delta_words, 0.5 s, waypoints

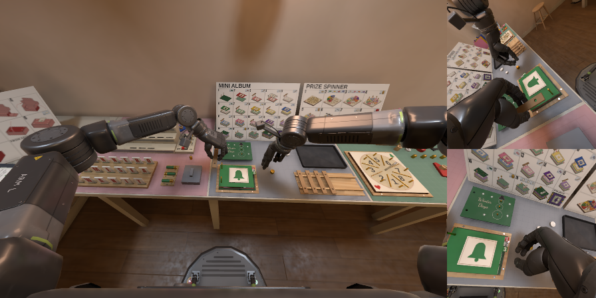R 173 510 361, -29 90 -33, 32 41 85, 9, tips 15 35 124, 23 59 125, 6 59 125, -10 40 62, -22 40 56. L -32 493 393, -2 100 0, -100 -2 3, 16, tips 15 -29 125, 24 -59 126, 7 -60 126, -10 -41 64, -22 -40 59. Base. Head 0 47. Camera 605, 0 75 66, 100 0 0

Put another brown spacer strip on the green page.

R right 8 up 7 near 9 tipaway 22 ccw 32 tipright 10 open 1t500500500i500500500m500500500r500500504l500500502 L right 25 down 20 near 37 tipleft 1 close 15t500497499i500501500m500502499l500500500 B500500500
